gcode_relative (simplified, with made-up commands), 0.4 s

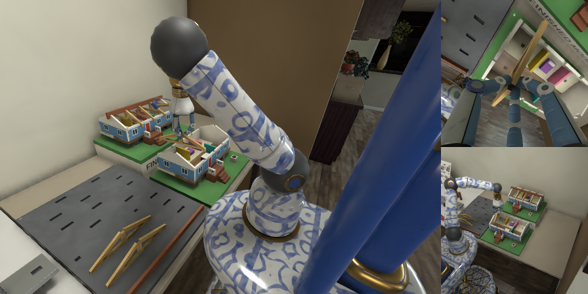R 465 -123 200, 0 2 -100, 13 -99 -2, 4, tips 0 -14 146, 6 4 146, -7 5 145. Base. Camera 27 415 558, 38 -77 -51, -88 -48 7

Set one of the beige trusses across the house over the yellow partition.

G91 G1 X-1.2 Y-26.8 Z-34.5 A-0.1 B0.4 C-5.6 S0.0
